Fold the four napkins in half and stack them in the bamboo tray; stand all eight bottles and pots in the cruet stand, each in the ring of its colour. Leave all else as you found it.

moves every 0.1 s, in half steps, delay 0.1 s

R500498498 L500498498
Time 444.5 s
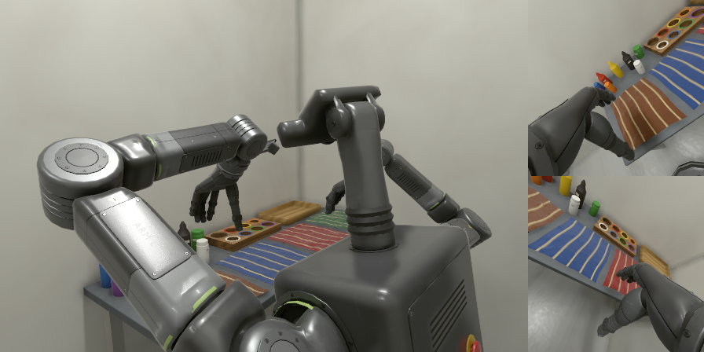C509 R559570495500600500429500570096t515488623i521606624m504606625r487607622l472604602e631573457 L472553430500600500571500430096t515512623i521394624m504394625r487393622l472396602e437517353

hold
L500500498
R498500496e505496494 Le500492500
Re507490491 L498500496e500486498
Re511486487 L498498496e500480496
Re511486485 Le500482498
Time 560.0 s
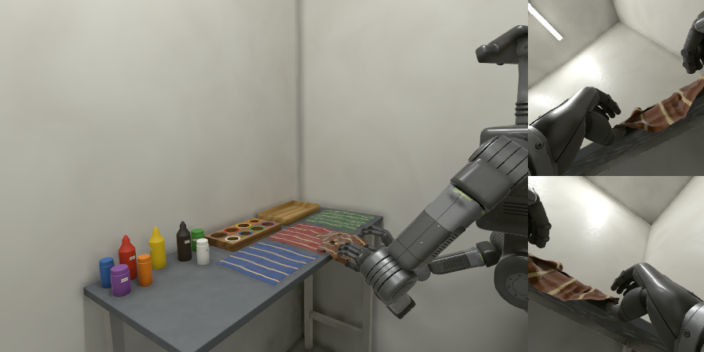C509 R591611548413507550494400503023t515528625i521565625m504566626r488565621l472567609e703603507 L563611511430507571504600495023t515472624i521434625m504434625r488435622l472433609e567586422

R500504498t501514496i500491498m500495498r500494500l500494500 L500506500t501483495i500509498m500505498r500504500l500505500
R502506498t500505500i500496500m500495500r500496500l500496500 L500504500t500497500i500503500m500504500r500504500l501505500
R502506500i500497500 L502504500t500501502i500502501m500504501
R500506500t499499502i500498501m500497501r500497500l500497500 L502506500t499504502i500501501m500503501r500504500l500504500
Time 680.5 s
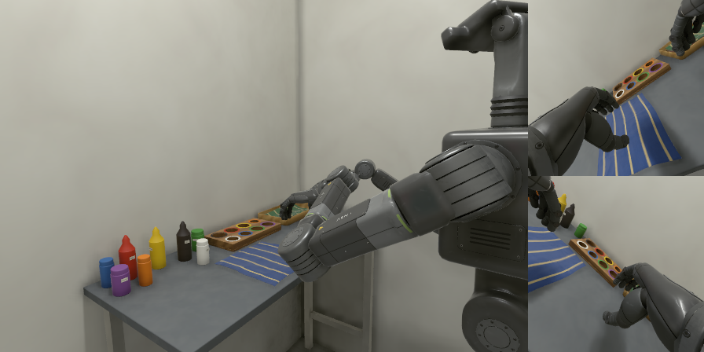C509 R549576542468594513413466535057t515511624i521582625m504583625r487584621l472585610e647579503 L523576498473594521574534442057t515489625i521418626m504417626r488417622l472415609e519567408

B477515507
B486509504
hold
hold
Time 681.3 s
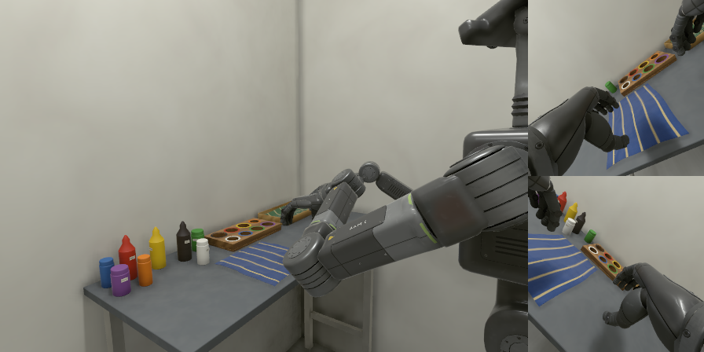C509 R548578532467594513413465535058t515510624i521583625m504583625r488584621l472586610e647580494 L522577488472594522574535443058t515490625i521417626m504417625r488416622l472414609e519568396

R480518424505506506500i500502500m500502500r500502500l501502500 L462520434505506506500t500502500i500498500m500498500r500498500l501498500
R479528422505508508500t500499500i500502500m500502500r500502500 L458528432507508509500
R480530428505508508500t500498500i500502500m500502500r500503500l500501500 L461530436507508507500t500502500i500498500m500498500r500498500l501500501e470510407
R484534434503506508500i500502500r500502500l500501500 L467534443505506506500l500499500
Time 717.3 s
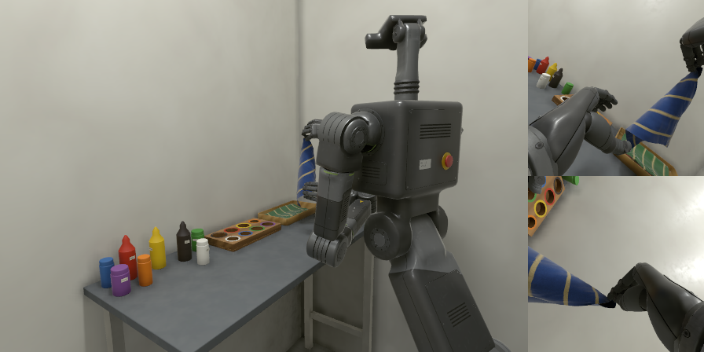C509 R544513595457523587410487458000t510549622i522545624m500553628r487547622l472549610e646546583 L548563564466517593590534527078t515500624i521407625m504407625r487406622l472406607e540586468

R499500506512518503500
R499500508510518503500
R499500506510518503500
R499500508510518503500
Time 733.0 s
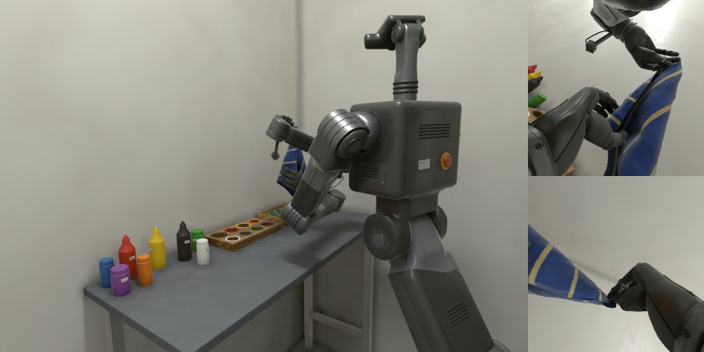C509 R526505588572505570432483571000t510550622i522545624m500554628r487547622l472549610e577531556 L525549586450477583572542555032t516474623i521428625m504425625r487427622l472425609e524571497

L503498492t502472490i500517496m500511498r500505500l500505500
L503498494t501483494i500512497m500509498r500507500l500506500
L503498494t500494499i500507499m500507499r500507500l500508500
L503498494t500497500r500507500l501506500
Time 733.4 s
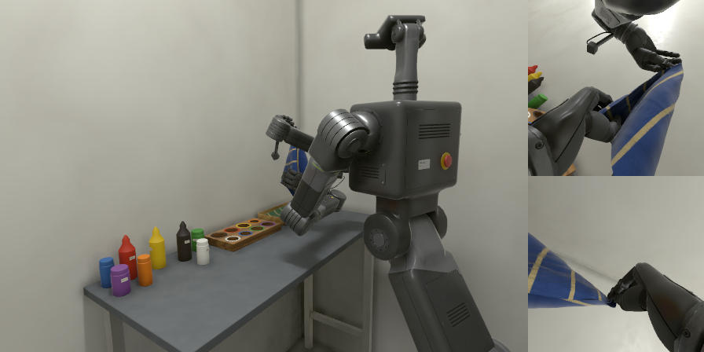C509 R526505588572505570432483571000t510550622i522545624m500554628r487547622l472549610e577531556 L525549585450477583572542555000t517451617i521439623m504437623r487434622l472432609e524571496

L505498492t500499501m500503501r500505500l501505500
L505498492t500498500i499508498m500503501r500505500l500505500
L507498493
L507498493t500494498i500510497m500503499r500503500l500503500
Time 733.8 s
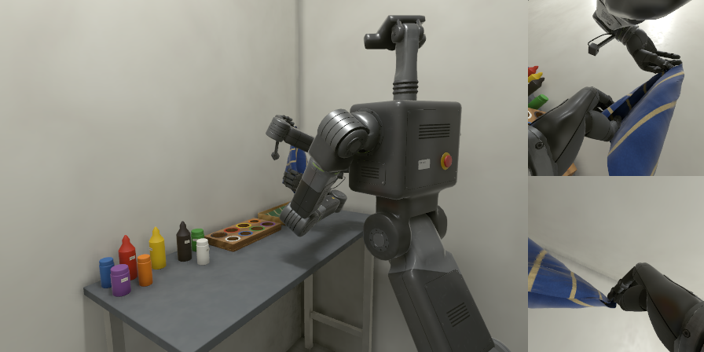C509 R526505588572505570432483571000t510550622i522545624m500554628r487547622l472549610e577531556 L525549584450477583572542555000t517452618i520440624m504441624r487440622l472438609e524572495

L506498495t501490496i500512496m500504499r500503500l500502500
L506498495t501488495i500514496m500504499l500502500e509508493
L506498495t502486493i499515495m500504499r500502500l500502500e511508493
L508498495t502484492i499516494m500504499r500502500l500503500
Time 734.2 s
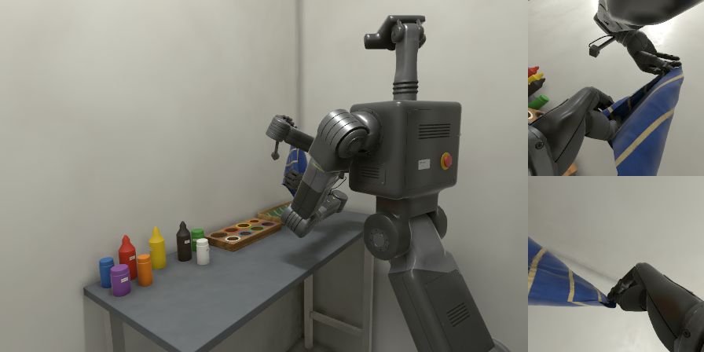C509 R526505588572505570432483571000t510550622i522545624m500554628r487547622l472549610e577531556 L526549583450477583572542555000t516451619i522442625m504444623r487443622l472441609e525573494

L508496495t503484492i498516494m500505499r500503500
L508498497t503484492l500502500
Li498517493m501506498r500502500l500502500
Lt504483491i499518493r500502500
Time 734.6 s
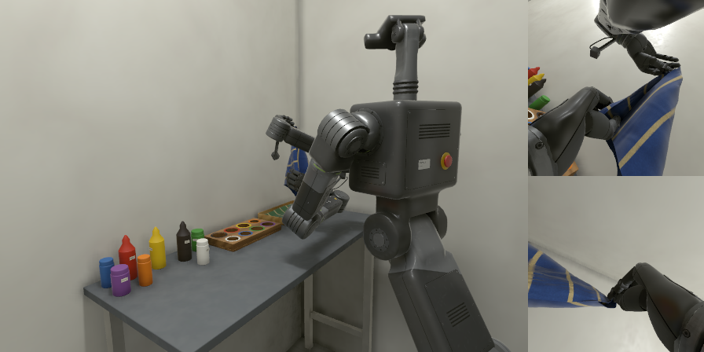C509 R526505588572505570432483571000t510550622i522545624m500554628r487547622l472549610e577531556 L527549582450477583572542555000t515450619i521442625m504445623r487446622l472444610e526573494

L502498498m501506498l500502500
hold
Lt504482491r500501500
Li499518492
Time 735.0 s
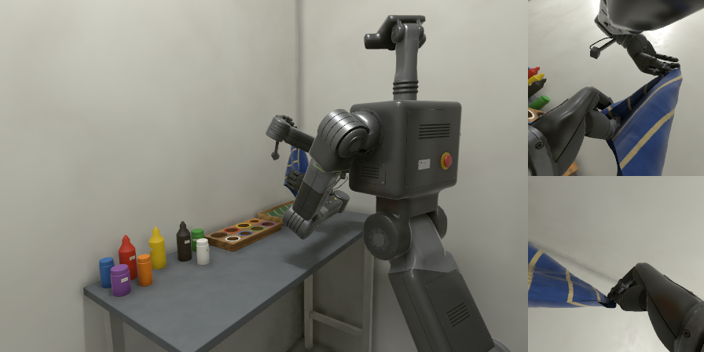C509 R526505588572505570432483571000t510550622i522545624m500554628r487547622l472549610e577531556 L527549582450477583572542555000t515450619i521442625m504446624r487448622l472446610e526573494

Lm500506497
Lt504481490l501501500
Li500519492
hold
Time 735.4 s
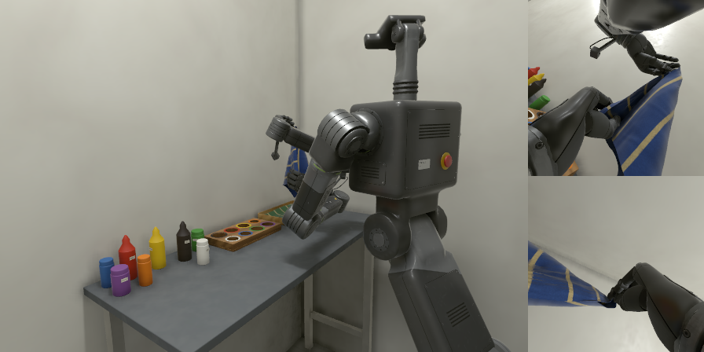C509 R526505588572505570432483571000t510550622i522545624m500554628r487547622l472549610e577531556 L527549582450477583572542555000t515450620i520442625m504445624r487448622l473446610e526573494

Lm501507497r500501500
hold
hold
hold
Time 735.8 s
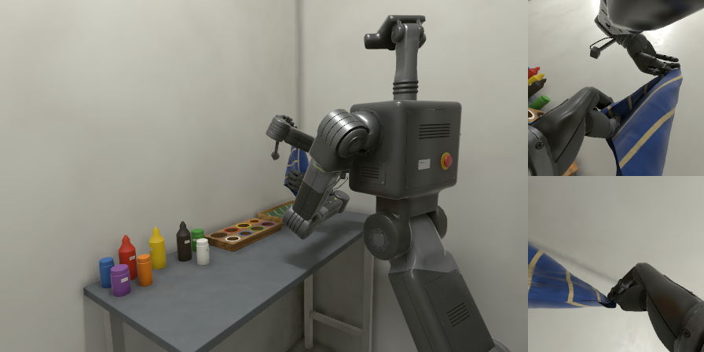C509 R526505588572505570432483571000t510550622i522545624m500554628r487547622l472549610e577531556 L527549582450477583572542555000t516450620i522442625m504445624r487449622l473447609e526573494

hold
hold
hold
hold
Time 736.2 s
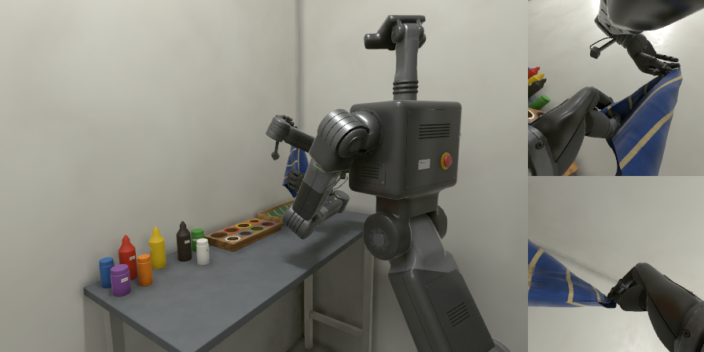C509 R526505588572505570432483571000t510550622i522545624m500554628r487547622l472549610e577531556 L527549582450477583572542555000t516450620i522442625m504445624r487449622l473447609e526573494

hold
hold
hold
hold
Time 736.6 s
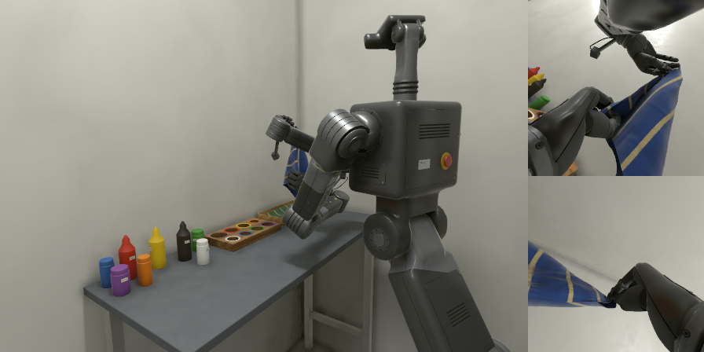C509 R526505588572505570432483571000t510550622i522545624m500554628r487547622l472549610e577531556 L527549582450477583572542555000t516450620i522442625m504445624r487449622l473447609e526573494

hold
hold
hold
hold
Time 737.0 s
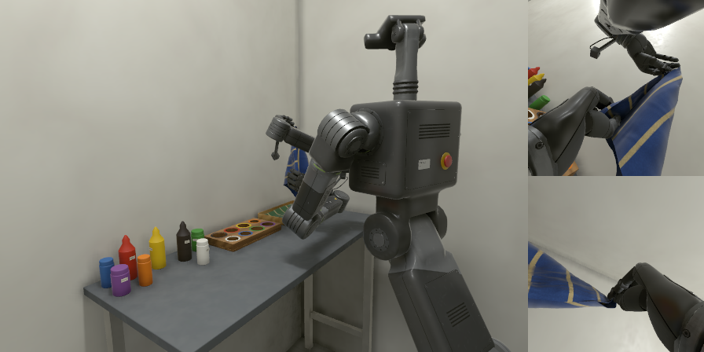C509 R526505588572505570432483571000t510550622i522545624m500554628r487547622l472549610e577531556 L527549582450477583572542555000t516450620i522442625m504445624r487449622l473447609e526573494

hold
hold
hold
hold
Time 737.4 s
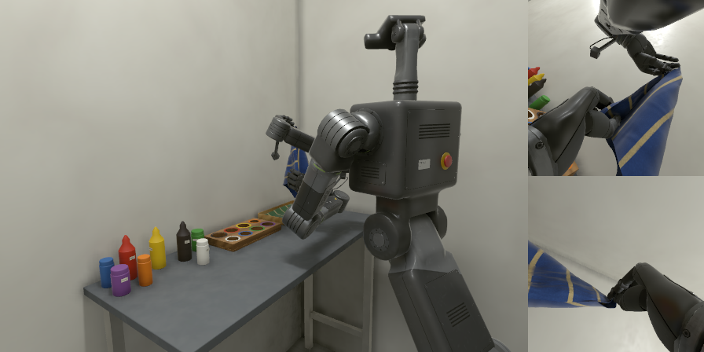C509 R526505588572505570432483571000t510550622i522545624m500554628r487547622l472549610e577531556 L527549582450477583572542555000t516450620i522442625m504445624r487449622l473447609e526573494

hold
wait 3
R506498501500496500500
R508498503500490502500 L504498500
R512498505500482502500e525506530 L506498503502500502500
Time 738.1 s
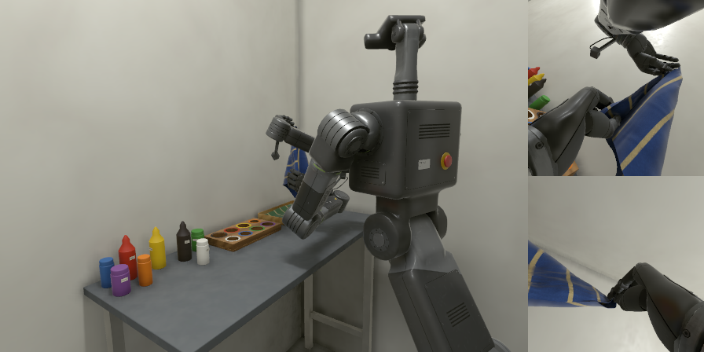C509 R527505589570505572430483569000t510550622i522545624m500554628r487547622l472549610e578532557 L527549582450477583572542555000t516450620i522442625m504445624r487449622l473447609e526573494

R516496505498478502500e534500543 L506496503502500504500
R517496508498476502500e542496550 L506496503502500504500
R517498508498474504500e542496548 L506498503502500504500i498519492
R518498506498474504500e544494546 L506498503502500504500
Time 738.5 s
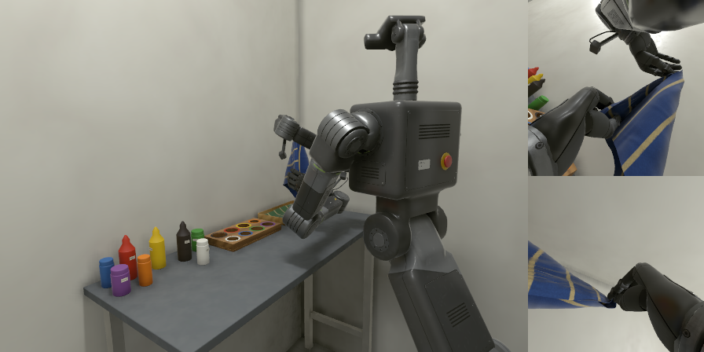C509 R529505591557507582420482557000t510549622i522545624m500554628r487547622l472549610e585532566 L528549583450475583571543556000t516450620i522442625m504445624r487449622l473447609e526573495

R518498506498474504500e546490546 L506498503502500504500
R517498508498474502500e547492542 L506496503502502504500
R517500510498474502500e545508532 L506498503l500501500
R517500510496474502500 L504498502502500504500
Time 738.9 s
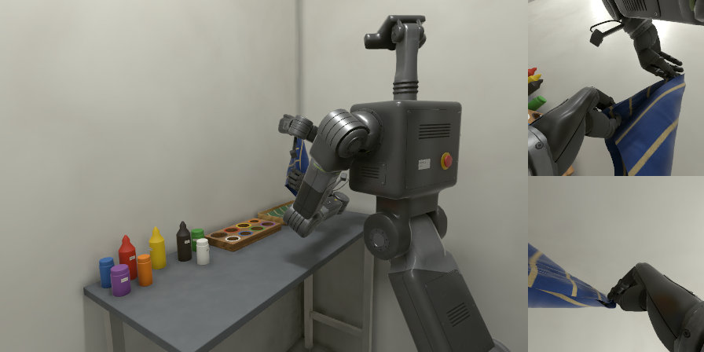C509 R531505592544509589412482545000t510549622i522545624m500554628r487547622l472549610e594531574 L529549584451473583570544556000t516450620i523443625m504446624r487449622l473447610e526572495

R517500510496474504500 L504496502502500504500
R517498510498474504500 L504496502502500504500
R517500510498474502500 L504498502
R519498512498474502500 L504498502502500502500
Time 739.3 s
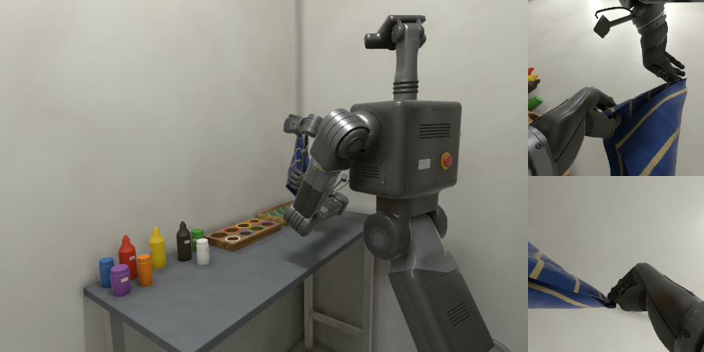C509 R533505595527512596406481529000t510549622i522545624m500553628r487547622l472549610e603535578 L529549585452471583569546556000t516450620i523443625m504446624r487449622l473448609e527572496

R519500512498474502500 L504498502502500504500
R519500512498474504500 L504498502502502504500
R517500510498474504500 L504496502
R517498512494476503500 L504494502496502502500
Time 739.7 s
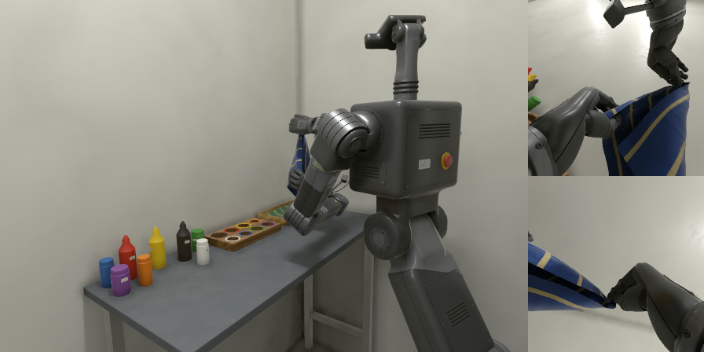C509 R536506598508514599403479510000t510549622i522545624m500553628r487547622l472549610e614538582 L530549586453470583569547556000t516450620i523443625m504446624r487449622l473448609e527571497

R517498512490478505500 L504494502490504501500
R517500514487478507500 L502494502484504501500
R517502514485480507500 L502496500484506499500
R517502517485480507500 L502496502484506499500
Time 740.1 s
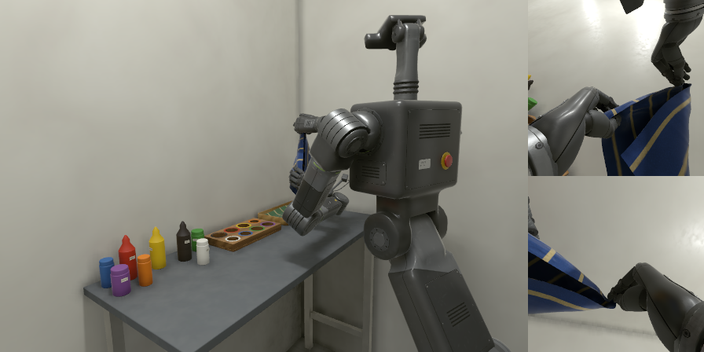C509 R539506600494520598403477499000t510549622i522545624m500553628r487547622l472549610e624540584 L531548587455476586570551551000t516449620i523443625m504446624r487449622l473448609e525572495

R517502517485478507500 L502496502484506499500
R517504517485478507500 L500494504484504499500
R517504517485478507500 L500494504484504499500
R516506519485480507500 L500494504484506499500
